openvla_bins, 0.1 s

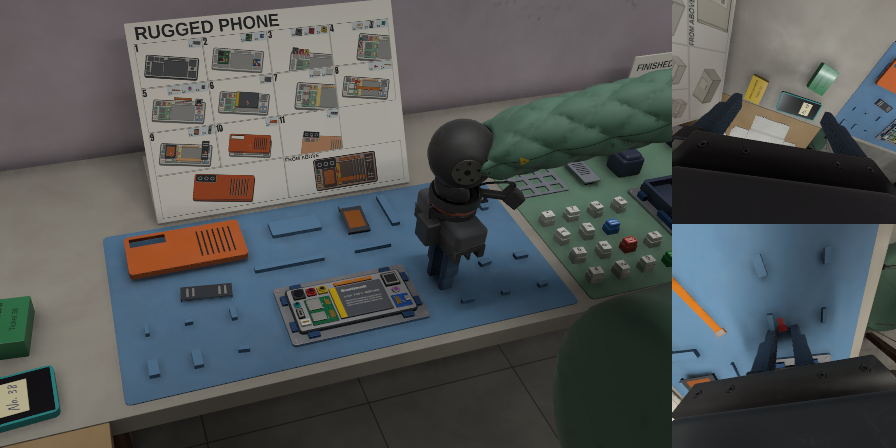R 150 72 1073, -4 77 63, 40 60 -70, 21. L -510 1 765, -4 77 63, 88 -27 38, 110. Camera 1506, 4 -77 -64

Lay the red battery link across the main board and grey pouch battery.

128 128 128 128 128 128 21 128 128 128 128 128 128 255
